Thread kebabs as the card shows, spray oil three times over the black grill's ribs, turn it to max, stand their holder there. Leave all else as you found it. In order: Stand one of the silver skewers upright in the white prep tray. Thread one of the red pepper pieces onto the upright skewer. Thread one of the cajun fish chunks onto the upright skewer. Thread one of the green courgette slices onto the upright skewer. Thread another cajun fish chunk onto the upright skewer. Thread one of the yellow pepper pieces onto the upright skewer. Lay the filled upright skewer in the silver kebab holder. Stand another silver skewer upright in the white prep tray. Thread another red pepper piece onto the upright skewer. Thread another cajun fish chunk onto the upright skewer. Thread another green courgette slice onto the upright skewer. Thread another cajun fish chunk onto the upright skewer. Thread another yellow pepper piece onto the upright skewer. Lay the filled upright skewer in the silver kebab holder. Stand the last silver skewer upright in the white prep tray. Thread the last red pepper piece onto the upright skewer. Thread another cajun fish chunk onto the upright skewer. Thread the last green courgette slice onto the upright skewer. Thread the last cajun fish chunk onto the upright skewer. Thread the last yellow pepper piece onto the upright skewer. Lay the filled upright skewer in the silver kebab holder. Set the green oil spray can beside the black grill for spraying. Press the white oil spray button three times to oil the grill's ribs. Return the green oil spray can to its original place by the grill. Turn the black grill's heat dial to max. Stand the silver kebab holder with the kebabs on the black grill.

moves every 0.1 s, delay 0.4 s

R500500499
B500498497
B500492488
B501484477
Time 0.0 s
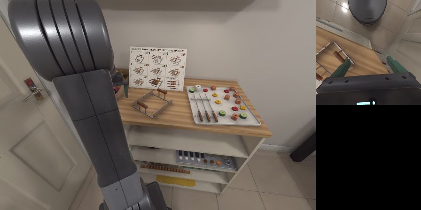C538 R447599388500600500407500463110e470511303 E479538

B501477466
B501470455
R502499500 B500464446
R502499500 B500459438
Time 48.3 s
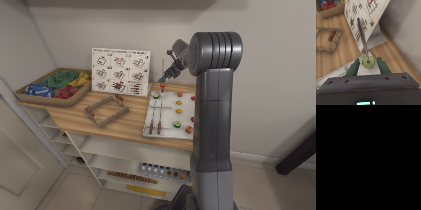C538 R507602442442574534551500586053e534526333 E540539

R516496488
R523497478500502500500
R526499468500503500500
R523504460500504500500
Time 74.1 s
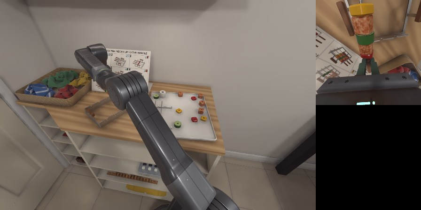C538 R415610432477594524429501430013e478556339 E540539

R502501499
hold
hold
hold
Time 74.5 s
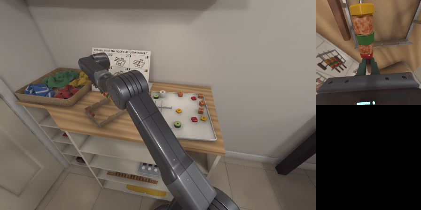C538 R414619431474594523433500426013e479554339 E540539

hold
hold
hold
R501499500
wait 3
R501508499
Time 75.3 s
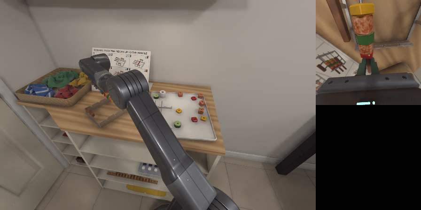C538 R415620431474594523433500426013e479554339 E540539

R501516498
R501518498
R501515499
R501511500
R501508499
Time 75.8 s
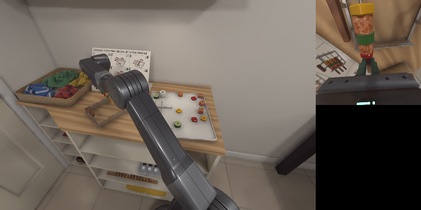C538 R415621431474594523433500426013e479555339 E540539

R501505499
R500504499500500500514
R501502499500500500513
R501500499
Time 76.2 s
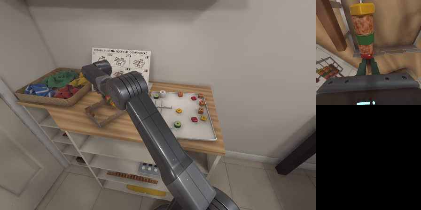C538 R415628431475594523433500426013e478556339 E540539

R501499499
hold
hold
hold
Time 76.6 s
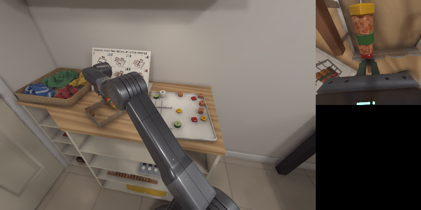C538 R415631431475594523433500426013e478557340 E540539

hold
R501489499
R502479498500499500496
R507482492500494500500
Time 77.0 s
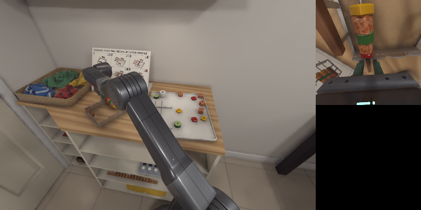C538 R415631431475594523433500426026e478557340 E540539

R514491484500489501500
R523492474501483502500
R529489466501477502500
R533488462501473502500
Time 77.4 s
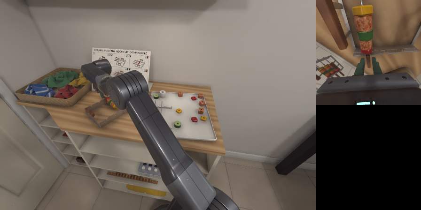C538 R415625430474594523434500425022e479555339 E540539

R534489461500472501500
R534489459500472501500
R535489459500473502500
R535488459499473502500
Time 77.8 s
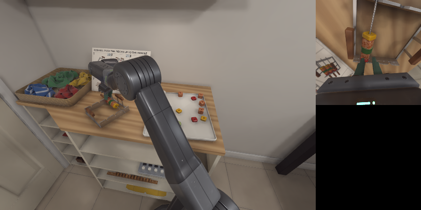C538 R425622418466593515459500409022e488541333 E540539

R535488459499472502500
R535489459499472502500
R537489459499472501500
R537488459499472501500
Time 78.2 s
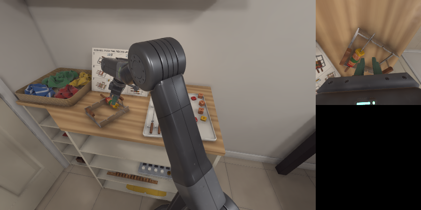C538 R441617400460592500500501400022e501528323 E540539

R537488460498472501500
R537489460498472501500
R537489460498472501500
R538488459498472501500
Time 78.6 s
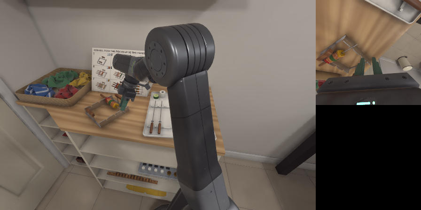C538 R456612382461590483541501409022e511520315 E540539

R538488460497472500500
R539489460497471500500
R539490463498471500500
R542492475498472500500
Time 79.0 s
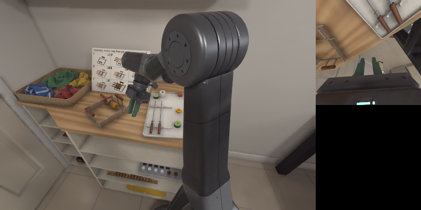C538 R472607365469589466575501434022e519515306 E540539

R542497493497474500500
R531505519498483500500
R519511540499493499500
R512514548
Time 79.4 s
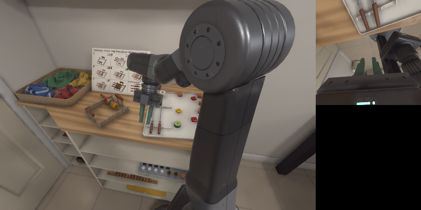C538 R489603348486588454596501472022e525511297 E540539

R510514545
R508514536
R506515525
R503515512
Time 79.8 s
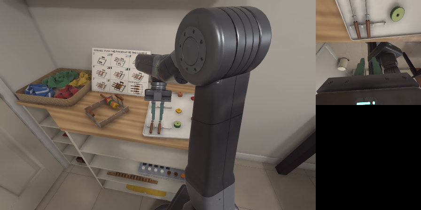C538 R501606359496587450600500492022e524513304 E540539

R501512503
R500506499
hold
hold
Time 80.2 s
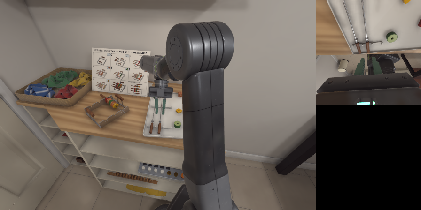C538 R504612373496586450600500492022e521520319 E540539

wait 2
R501507499
R501515499
R500523500
R500527500
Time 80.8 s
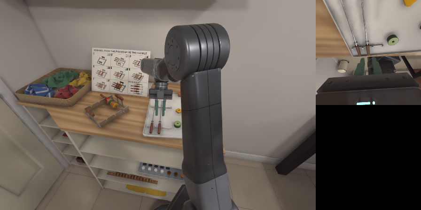C538 R504615373496587450600500492022e520521321 E540539

R500526499
R500522499
R501516498
R501510499
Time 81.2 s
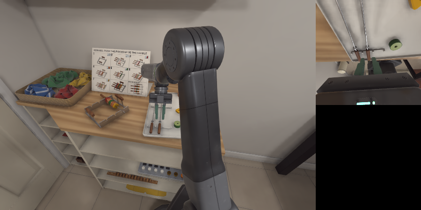C538 R504623373496587450600500492022e519523324 E540539

hold
hold
R500499499500500500478
hold
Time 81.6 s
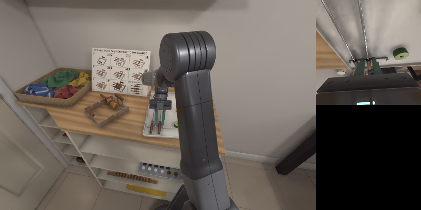C538 R504632373496587450600500492022e517526328 E540539

hold
hold
hold
hold
hold
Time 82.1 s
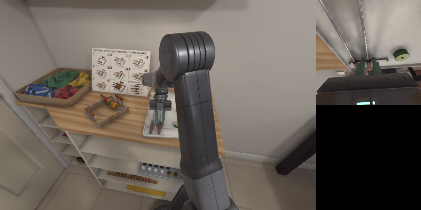C538 R504632373496587450600500492022e517526329 E540539

hold
R501489499
R501478499501501500500
R500470502502506500500
R500467505503512499500
R502476510505523498500
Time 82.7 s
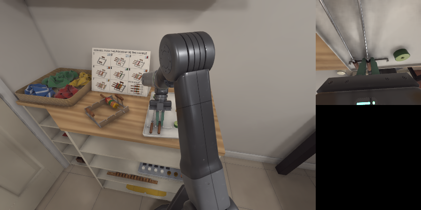C538 R504632373496586450600500492013e517526329 E540539

R503489516508533497500
R504496519509538496500
R504496519509538494500
R505496518508538493500
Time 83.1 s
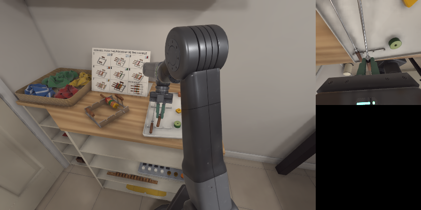C538 R504619375491589455597499478013e520522323 E540539

R505496518507538492500
R506496518506539491500
R507496517504539490500
R508495517502538490500
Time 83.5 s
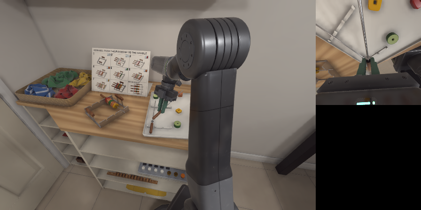C538 R505617384477594476570499428013e525518317 E540539

R509495517501538489500
R509496516499539489500
R508496514498539490500
R508496513496538490500
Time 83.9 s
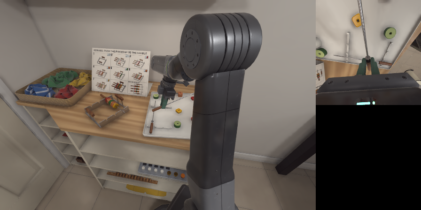C538 R508616392483598496517499401013e526516312 E540539

R509495513495538491500
R508495513494539492500
R507495512492539493500
R506495512491538494500
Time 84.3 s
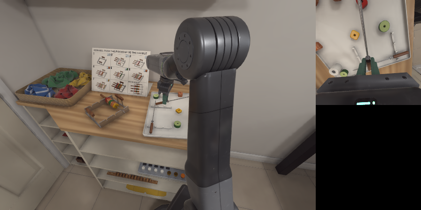C538 R511614399498600499458499409013e524517315 E540539

R506495512491538495500
R505495511490539497500
R504495511490539499500
R503495512490538501500
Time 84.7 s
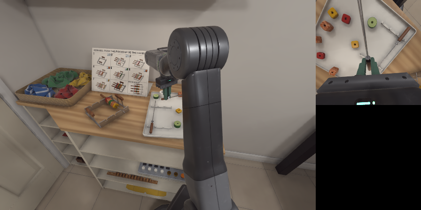C538 R515612405506599486414499448013e522523325 E540539

R502494513490538502500
R502494513490538504500
R501494514491539505500
R501494515491539506500
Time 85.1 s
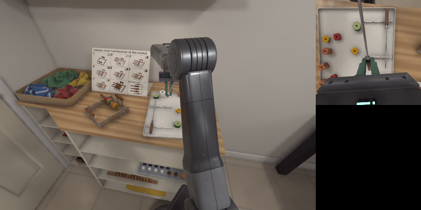C538 R516610411497595470400499506013e522530337 E540539

R501494516492538508500
R501494517494538509500
R501492517496539509500
R501492518497539510500
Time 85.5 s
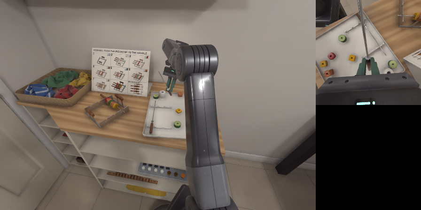C538 R517608418472589465421499561013e528537346 E540539

R502493519498539510500
R503494520500538510500
R501494520501536511500
R493497519503528514500
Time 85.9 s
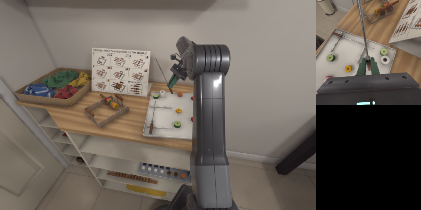C538 R517605426444581482468499595013e537537346 E540539

R485501517504519515500
R479505513505510515500
R477507508506503513500
R484509504504501509500
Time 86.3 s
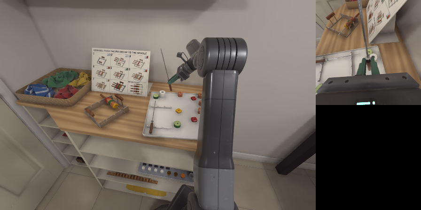C538 R517603435430569516523500597013e542531339 E540539

R493510501502500504500
R498512498
R499514498
R500517498
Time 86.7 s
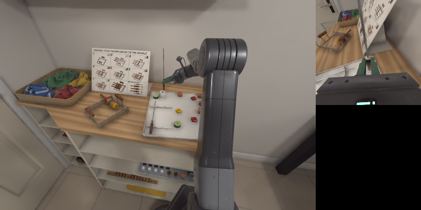C538 R509606441420552530535500594013e542531340 E540539

R500520499
R500518499
R500513498
R500506498
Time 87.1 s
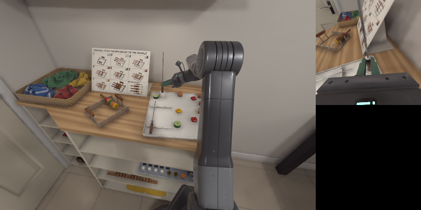C538 R507612441419550530535500594013e543534343 E540539

hold
hold
hold
hold
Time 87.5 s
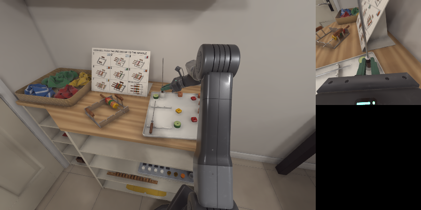C538 R507619441419550530535500594013e543536346 E540539

hold
R499499498
hold
hold
R499499498500500501517
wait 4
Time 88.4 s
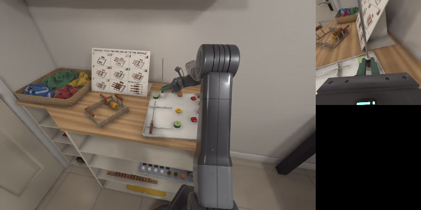C538 R507619441419550531535500593013e543536346 E540539

hold
R506497497500500500515
R514496493
R524495486500498499500
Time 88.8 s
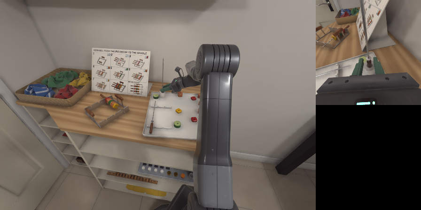C538 R507619441419550531536500593030e543536346 E540539

R532495476500496498500
R534497466500493496500
R532500459500490493500
R530502455499488492500
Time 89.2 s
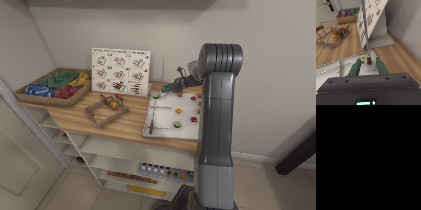C538 R511619439419550530535500594045e544536345 E540539

R529503453499487492500
R529503453499487492500
R530503453499487492500
R529503454499487492500
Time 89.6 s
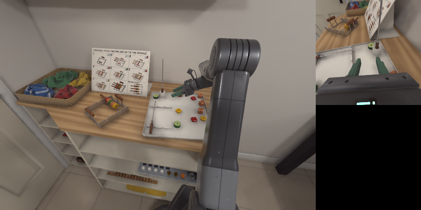C538 R526618424420556521524498597045e550531339 E540539

R528502455499487492500
R526502459498489493500
R522502466498491494500
R517501474499492495500
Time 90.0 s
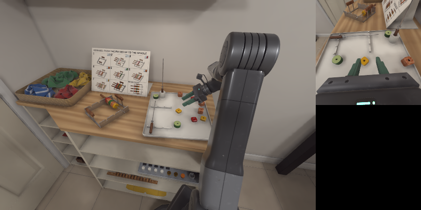C538 R539620404425565505505497600045e553527331 E540539

R511500482500494496500
R506501489
hold
hold
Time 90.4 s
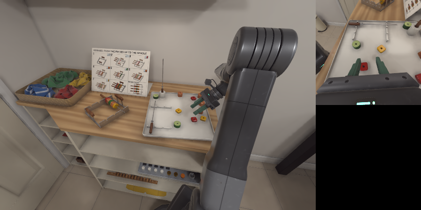C538 R550621388431572493490499599045e555523325 E540539

hold
hold
hold
R497506498
R494514498500501500500
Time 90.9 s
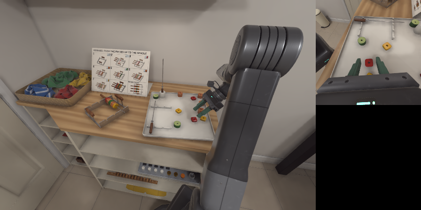C538 R552621385433574491486500599045e555522323 E540539

R494520498
R496521498
R499517499
R500511499
R500505498
hold
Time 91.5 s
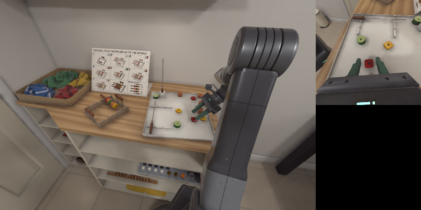C538 R550627384433574491487500599045e555523326 E540539

hold
R500499499500500499478
hold
hold
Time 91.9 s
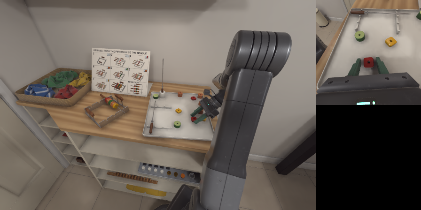C538 R550633384433574491487500599045e556525329 E540539

hold
hold
hold
hold
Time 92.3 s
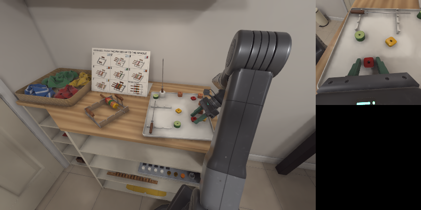C538 R550632384434574491487500599045e556525328 E540539

R499499499500500500490
hold
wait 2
R501488499
R500475500
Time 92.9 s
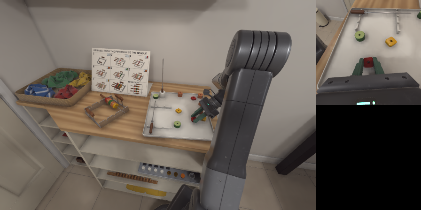C538 R550632384434574491487500599028e556525328 E540539

R498463501500501500500
R496455505500503501500
R490455513500506501500
R483459521500509500500
R478461526500511500500
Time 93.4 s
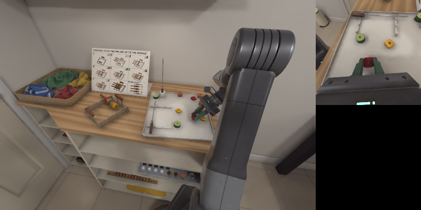C538 R550627384434575491487500599028e555523326 E540539

R477462529501512501500
R477464529501513501500
R477464529500513500500
R477464529501512500500
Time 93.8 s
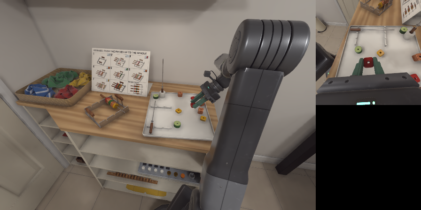C538 R545608390433575497496501600028e550518318 E540539

R478464529501512501500
R478463529501513501500
R478463529500513500500
R478463528500513500500
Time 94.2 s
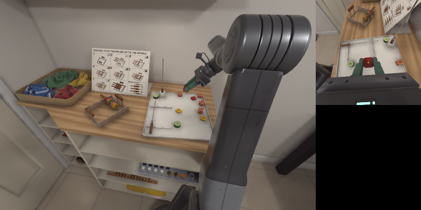C538 R535592404434575509515501599028e546516314 E540539

R478465529501512500500
R477468531501511500500
R476474532501510501500
R477487531501507501500
